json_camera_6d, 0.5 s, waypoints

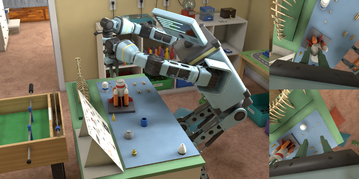R -183 -253 2167, 0 88 48, 10 -48 87, 42. L -127 -91 1961, 1 88 48, 89 -22 39, 26. Base. Camera 1096, 0 -88 -48
{"right": {"position": [-0.183, -0.253, 2.167], "rotation": [-0.995, -0.046, 0.092, 0.103, -0.481, 0.871], "gripper": 0.042}, "left": {"position": [-0.127, -0.091, 1.961], "rotation": [-0.447, -0.425, 0.787, 0.894, -0.218, 0.390], "gripper": 0.026}, "base": [0.000, 0.000, 0.000]}

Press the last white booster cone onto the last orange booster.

{"right": {"position": [-0.182, -0.253, 2.167], "rotation": [-0.995, -0.046, 0.092, 0.102, -0.481, 0.871], "gripper": 0.042}, "left": {"position": [-0.128, -0.043, 1.991], "rotation": [-0.447, -0.427, 0.786, 0.895, -0.218, 0.390], "gripper": 0.000}, "base": [0.000, 0.000, 0.000]}
